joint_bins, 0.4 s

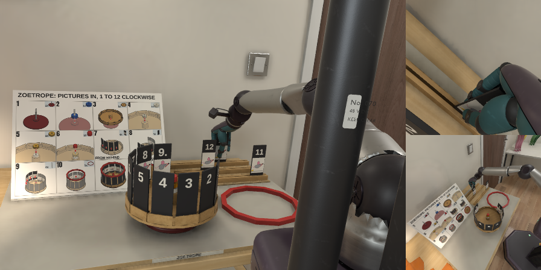R joints 3 76 42 34 -37 41 -7, 819 166 63, 0 0 -100, 90 43 0, 0, tips 15 38 124, 21 54 126, 4 52 125, -13 49 122, -28 49 109. Torso joints 666. Base. Camera -407 314 460, 96 -7 -26, -5 -100 8

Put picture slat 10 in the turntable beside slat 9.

128 122 128 129 129 133 129 0 128 128 128 128 128 128 128 128 128 128 128 128 128 128 128 128 128 128 128
